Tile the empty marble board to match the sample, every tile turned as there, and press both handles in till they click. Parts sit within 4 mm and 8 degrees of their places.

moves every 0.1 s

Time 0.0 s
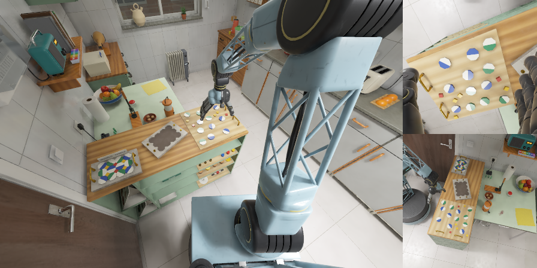C551 R525652407500600500400500495152t500408676i530590678m500590678r470590678e549514317

hold
Ri500503499r500503499
Ri500513494r500513494
Ri500521490r500521490
Ri500528482r500528482
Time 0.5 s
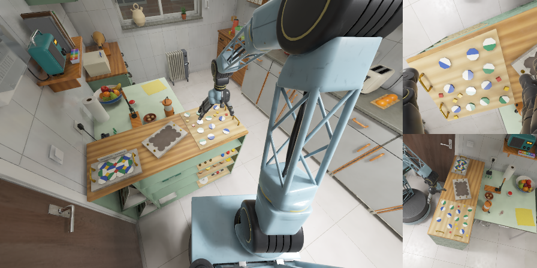C551 R525652407500600500400500495152t500408676i530606671m500590678r470606671e549514317

Ri500521485r500521485
Ri500512490r500512490
hold
Ri500508494r500508494
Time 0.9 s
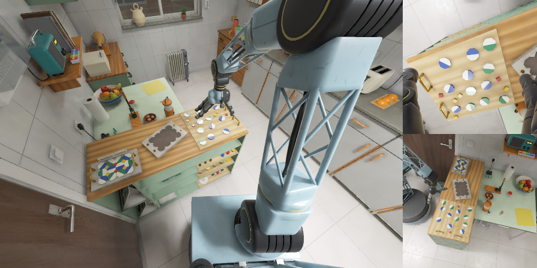C551 R525652407500600500400500495152t500407676i530618663m500590678r470618663e549514317

Ri500507494r500507494
Ri500505496r500505496 B505500500
Ri500503497r500503497 B517500500
B533500500
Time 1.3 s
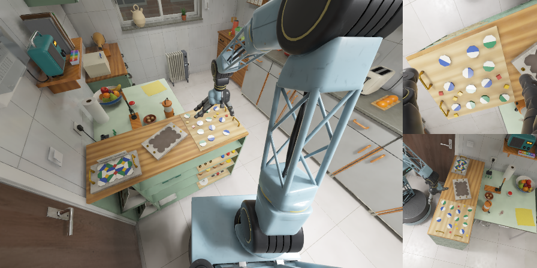C551 R525651407500600500400500495152t500407676i530623659m500590678r470623659e549514316

B545500500
Ri500504497r500504497 B551500500
B551500500
Ri500503497r500503497 B545500500
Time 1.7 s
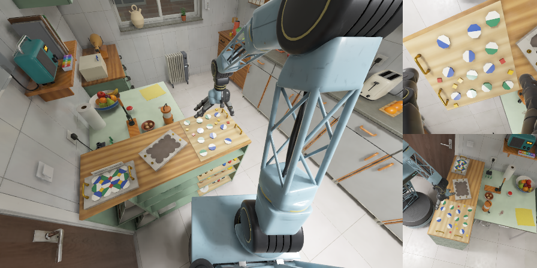C551 R525652407500600500400500495152t500407676i530624658m500590678r470624658e549514317

Ri500501499r500501499 B532500500
B516500500
hold
hold
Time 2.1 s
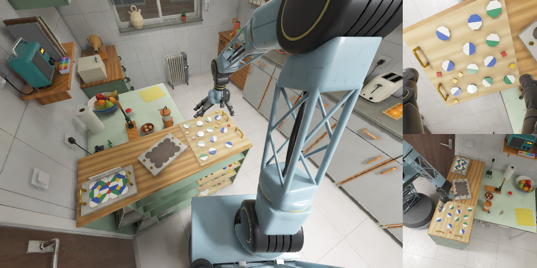C551 R525652407500600499400500495152t500407676i530625657m500590678r470625657e549514317

hold
hold
hold
hold
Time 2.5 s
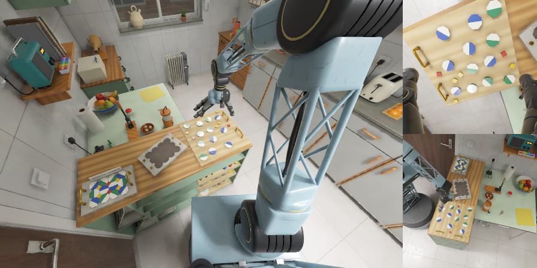C551 R525652407500600500400500495152t500407676i530625657m500590678r470625657e549514317

hold
R500508502t500501500m500499500
R501516504500501500500t500504500m500496500
R502520509500503500500t500508500m500492500
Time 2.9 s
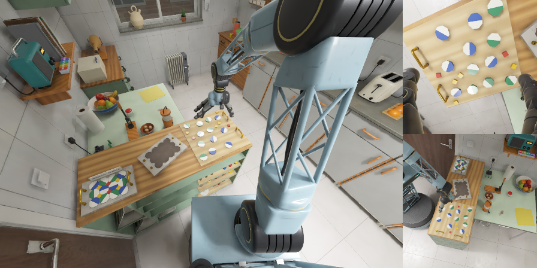C551 R526656408500600499400500496152t500410676i530625657m500587679r470625657e549515319

R502519512500504500500t500510500m500490500
R503518514500504500500t500511500m500490500
R504519516500504500500t500509499m500490499
R504519518501505500500t500508499m500489499
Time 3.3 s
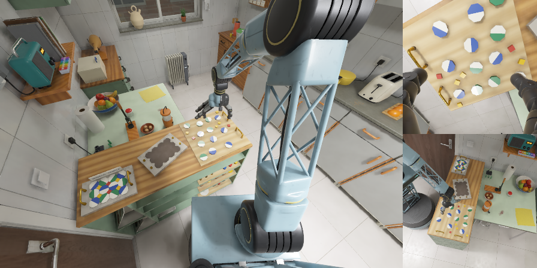C551 R527664415500600499400500503128t500422676i530625657m500574678r470625657e549520328

R503518518501505500500t500506499m500490499
R503518517501505500500t500506500m500490500
R503519517500504500500t500507500m500489500
R503519517500504500500t500508500m500488500
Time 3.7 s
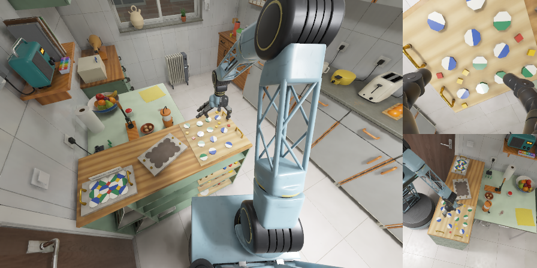C551 R528673422500600499401500510109t500429676i530625657m500561678r470625657e548526337

R503518517501505500500t500509500m500488500
R503518517501505500500t500509500m500488500
R503518517501505500500t500509500m500488497
R504519517501505500500t500509500m500488492
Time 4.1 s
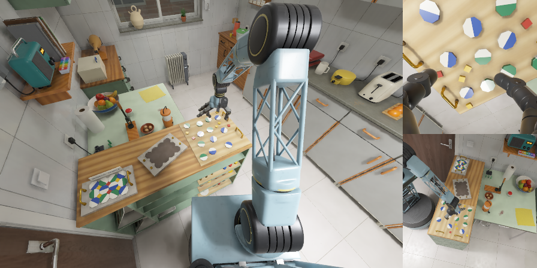C551 R529680429500600499401500517088t500437676i530625657m500549677r470625657e547532346

R504519517500505500500t500509500
R503518517501504500500t500509500m500495493
R503519517501505500500t500509500m500496493
R503519517501505500500t500510496m500497494
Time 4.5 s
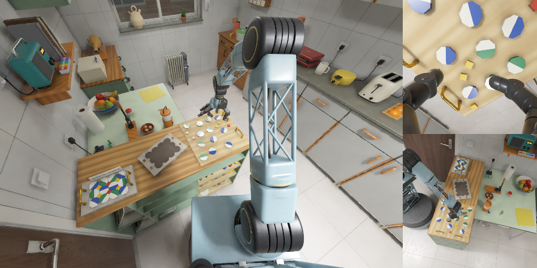C551 R531689437500600499403500525067t500448676i530625657m500538667r470625657e547540354

R503518518501505500500t500511491
R504518517500505500500t500512486
R504518517500504500500t500510496i500498502m500492497r500498502
R504519517501504500500t500499500i500499500m500500499r500499500
